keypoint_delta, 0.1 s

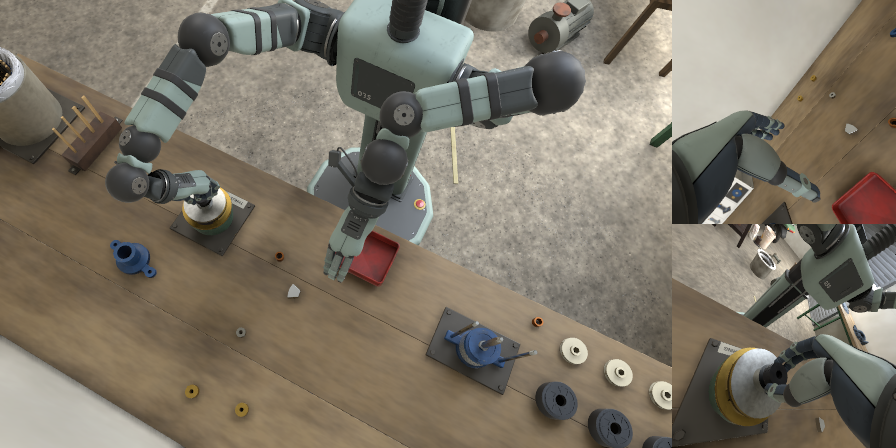R -272 875 423, 1 100 -1, 85 0 53, 23, tips 11 21 104, 20 58 105, 5 57 105, -8 35 48. L 34 750 261, 0 100 0, 47 0 88, 81, tips 13 10 103, 18 -89 104, 3 -89 105, -11 -90 102. Base. Camera 994, 3 92 38, 100 -3 0

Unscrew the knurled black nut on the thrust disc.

R500500501520501502480501502t501503500i500499500m500499500r500500500 L500500500500500501500500501 B500500500
